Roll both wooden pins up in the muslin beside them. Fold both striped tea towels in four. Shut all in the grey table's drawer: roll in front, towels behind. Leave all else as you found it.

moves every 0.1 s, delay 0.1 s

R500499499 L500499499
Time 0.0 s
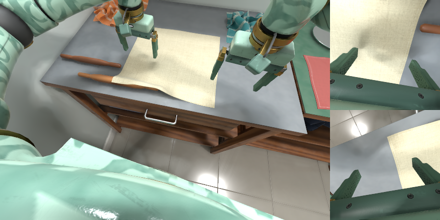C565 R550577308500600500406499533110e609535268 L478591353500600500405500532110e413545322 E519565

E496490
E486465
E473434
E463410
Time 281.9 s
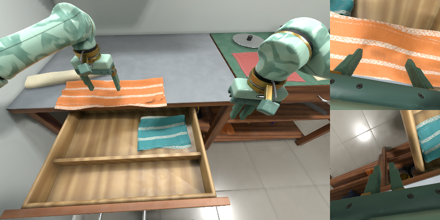C552 R557584310500600500401499513018e622538278 L445588345499600500400499498092e399541288 E497552

L512503506
L508502504501499499500
hold
hold
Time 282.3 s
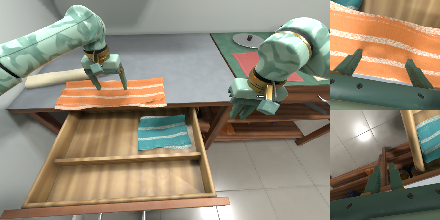C552 R557584310499600500401499513018e622538278 L449589347500600500400500496092e404542291 E497552

hold
hold
L500502498
L499506498
L499509498
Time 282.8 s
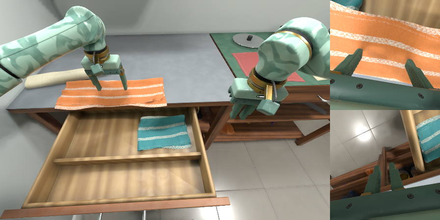C552 R557584310499600500401499513018e622538278 L449590347500600500400500496092e404542291 E497552

L499510498
L499508498
L500505499
L500503499
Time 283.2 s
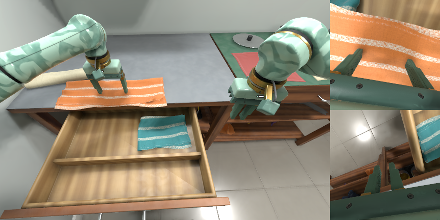C552 R557584310499600500401499513018e622538278 L449594347500600500400500496092e403544290 E497552

hold
L500501499
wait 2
L500501499499500500497
hold
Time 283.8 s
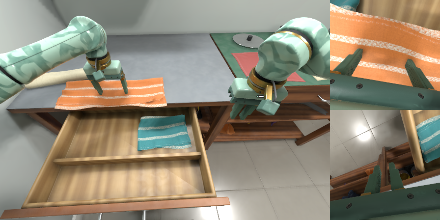C552 R557584310499600500401499513018e622538278 L449594347500600500400500496091e403545290 E497552

L500501500500500500497
hold
L500501499500500500497
hold
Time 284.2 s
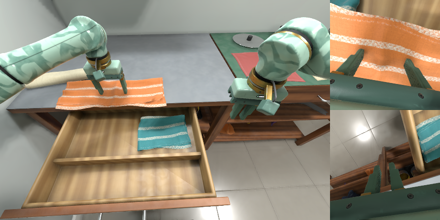C552 R557584310499600500401499513018e622538278 L449594347500600500400500495084e404545290 E497552

L500501499500500500497
hold
L500501499500500500497
hold
